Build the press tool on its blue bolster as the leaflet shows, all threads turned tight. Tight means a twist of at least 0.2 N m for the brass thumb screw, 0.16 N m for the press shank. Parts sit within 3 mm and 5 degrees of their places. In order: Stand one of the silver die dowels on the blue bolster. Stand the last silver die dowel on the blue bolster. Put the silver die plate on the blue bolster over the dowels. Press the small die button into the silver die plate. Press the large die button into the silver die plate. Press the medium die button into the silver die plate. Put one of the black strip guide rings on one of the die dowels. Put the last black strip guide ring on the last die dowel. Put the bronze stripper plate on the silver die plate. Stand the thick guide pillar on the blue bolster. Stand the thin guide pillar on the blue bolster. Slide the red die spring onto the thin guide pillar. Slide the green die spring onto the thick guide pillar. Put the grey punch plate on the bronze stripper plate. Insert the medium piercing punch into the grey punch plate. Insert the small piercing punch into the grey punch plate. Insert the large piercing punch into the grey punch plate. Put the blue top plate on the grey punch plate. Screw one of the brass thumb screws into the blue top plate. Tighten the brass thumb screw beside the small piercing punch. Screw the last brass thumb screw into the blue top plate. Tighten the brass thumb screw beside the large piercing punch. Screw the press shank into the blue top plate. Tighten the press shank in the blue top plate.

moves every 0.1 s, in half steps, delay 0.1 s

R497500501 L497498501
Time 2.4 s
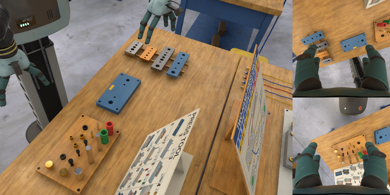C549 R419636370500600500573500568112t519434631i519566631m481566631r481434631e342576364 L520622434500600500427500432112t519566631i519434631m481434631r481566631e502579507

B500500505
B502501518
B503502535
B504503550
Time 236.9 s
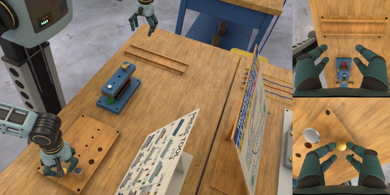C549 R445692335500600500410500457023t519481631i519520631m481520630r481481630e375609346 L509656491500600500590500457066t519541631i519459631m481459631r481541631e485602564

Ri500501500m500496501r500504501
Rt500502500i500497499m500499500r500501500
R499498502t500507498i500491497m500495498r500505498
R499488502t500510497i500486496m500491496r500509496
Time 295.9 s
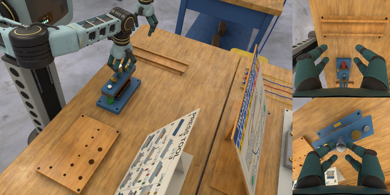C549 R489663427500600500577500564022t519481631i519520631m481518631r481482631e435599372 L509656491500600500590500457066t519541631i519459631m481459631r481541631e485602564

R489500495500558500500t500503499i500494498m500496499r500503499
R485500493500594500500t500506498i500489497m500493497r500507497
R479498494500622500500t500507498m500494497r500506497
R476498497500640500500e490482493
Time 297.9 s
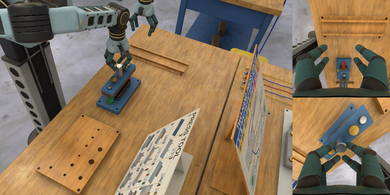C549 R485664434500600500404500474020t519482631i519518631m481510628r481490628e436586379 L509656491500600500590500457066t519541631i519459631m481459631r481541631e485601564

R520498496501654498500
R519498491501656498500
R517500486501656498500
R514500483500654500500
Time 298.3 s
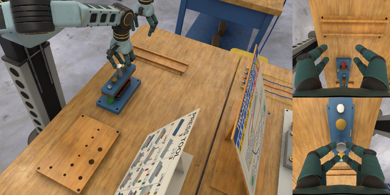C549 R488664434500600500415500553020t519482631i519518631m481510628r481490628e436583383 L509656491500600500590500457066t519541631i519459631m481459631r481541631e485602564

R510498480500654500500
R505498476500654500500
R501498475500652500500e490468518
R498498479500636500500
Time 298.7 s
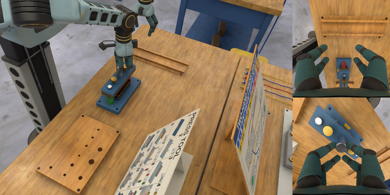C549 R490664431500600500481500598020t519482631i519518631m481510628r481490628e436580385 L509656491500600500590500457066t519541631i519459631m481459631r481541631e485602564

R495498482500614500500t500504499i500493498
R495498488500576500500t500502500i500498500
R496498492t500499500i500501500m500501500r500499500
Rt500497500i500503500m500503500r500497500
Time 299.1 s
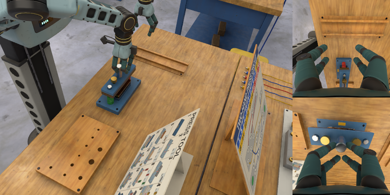C549 R490664429500600500535500594021t519481631i519518631m481510628r481490628e434575388 L509656491500600500590500457066t519541631i519459631m481459631r481541631e485602564

R498500499498502499500t500495500i500505500m500506501r500494501
R499500504498474499500t500494500i500506500m500511502r500489502
R500500508500440500500t500497500i500504500m500511502r500489502
R498498514500400500500m500509502r500491502
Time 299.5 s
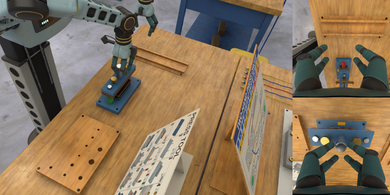C549 R490664429500600500536500593032t519476631i519524631m481517630r481483629e434575388 L509656491500600500590500457066t519541631i519459631m481459631r481541631e485602564

R496500520500370500500
R493498523500350500500r500497501
R489500522500340500500m500502500
R485498521500336500500
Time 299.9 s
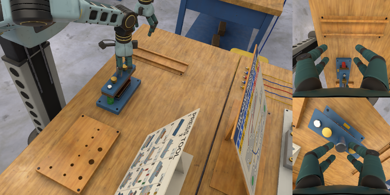C549 R490664432500600500470500595033t519475631i519525631m481523631r481477631e435579386 L509656491500600500590500457066t519541631i519459631m481459631r481541631e485602564

R480500517500336500500r500499500
R477500514500336500500
R474500509500336500500e498522479
R472498504502336501500e495520475
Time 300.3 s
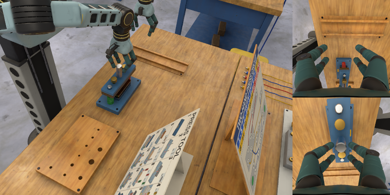C549 R487664434500600499407500538033t519475631i519525631m481524631r481476631e436584383 L509656491500600500590500457066t519541631i519459631m481459631r481541631e485602564

R471498497500336500500
R473498492500336500500
R474500488500336500500
R478500483500336500500
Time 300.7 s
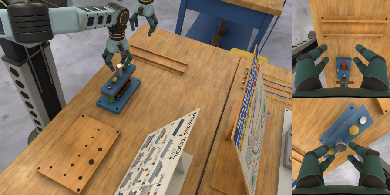C549 R484664434500600500412500453033t519475631i519525631m481525631r481476631e435587379 L509656491500600500590500457066t519541631i519459631m481459631r481541631e485602564

R482500478500336500500
R487500475500336500500e487520473
R491500474500336500500
R498498474500334500500
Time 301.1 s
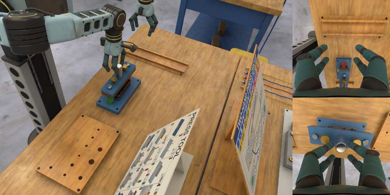C549 R481664431500600500480500402033t519475631i519525631m481525631r481475631e434591374 L509656491500600500590500457066t519541631i519459631m481459631r481541631e485602564

R504498474500334500500
R510500476500334500500
R513500479500336500500
R515500484500336500500e504516499
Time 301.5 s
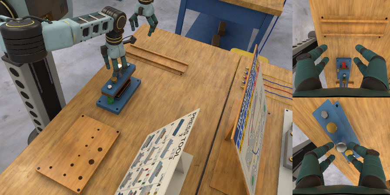C549 R482664427500600500563500422033t519475631i519525631m481525631r481475631e432594371 L509656491500600500590500457066t519541631i519459631m481459631r481541631e485602564

R521498488500336500500
R523500494498336499500
R523500499500338500500
R520500502500354500500
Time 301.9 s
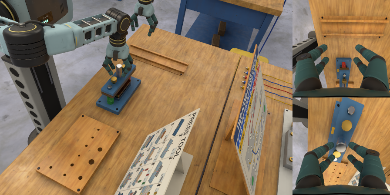C549 R485664426500600500599500487033t519475631i519525631m481525631r481475631e433597371 L509656491500600500590500457066t519541631i519459631m481459631r481541631e485602564

R513500504500378500500
R508498502501418498500
hold
hold
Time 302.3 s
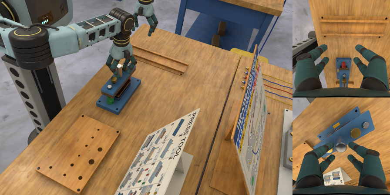C549 R488664426500600500582500557033t519475631i519525631m481525631r481475631e435600372 L509656491500600500590500457066t519541631i519459631m481459631r481541631e485602564

hold
R498500499
hold
Rt500506500i500493500m500495500r500506500
Rt500502500i500497500m500498500r500502500
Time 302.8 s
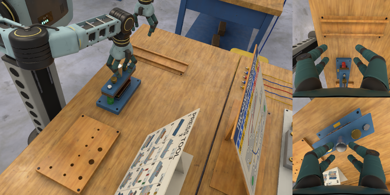C549 R489664426500600500580500560033t519476631i519525631m481524631r481476631e435600372 L509656491500600500590500457066t519541631i519459631m481459631r481541631e485602564

R496498499500498500500t500505499i500492498m500493499r500508498
Rt500505500i500494500m500496500r500505500
R498498499500500500500m500496500
Rt500499500i500501500m500497501r500503501
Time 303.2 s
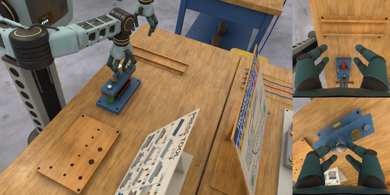C549 R489664426500600500579500561022t519481631i519519631m481519631r481482630e435600372 L509656491500600500590500457066t519541631i519459631m481459631r481541631e485602564

R496500499500506500500m500496501r500503501
R492500498500530500500t500503499i500496499m500499500r500501500
R487500494500560500500t500507499i500490498m500495498r500506498
R481500494500600500500t500508498i500489497m500494497r500507497e492486493
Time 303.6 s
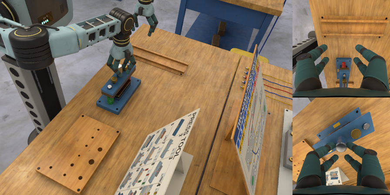C549 R488664426500600500584500555022t519481631i519519631m481516631r481485631e435600372 L509656491500600500590500457066t519541631i519459631m481459631r481541631e485602564

R476500495500630500500e490482493
R473500498500650500500i500490497e491480495
R472500502500660500500e489478495
R472500508500664500500e492482498
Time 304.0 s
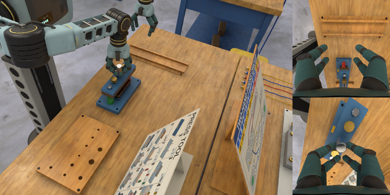C549 R485664426500600500600500491020t519482631i519518631m481510629r481491629e433598371 L509656491500600500590500457066t519541631i519459631m481459631r481541631e485602564

R475500513500664500500e497482503
R480500517500664500500e501482509
R483498520500664500500e505482512
R489500524500666500500e507480517
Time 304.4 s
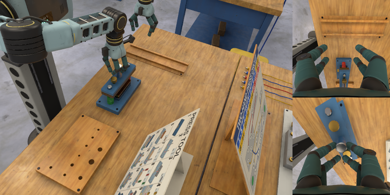C549 R482664428500600500557500418020t519482631i519518631m481510628r481491629e432594371 L509656491500600500590500457066t519541631i519459631m481459631r481541631e485602564

R492500525500666500500e510478522
R499500525500666500500
R505500525500666500500
R511498520500664500500
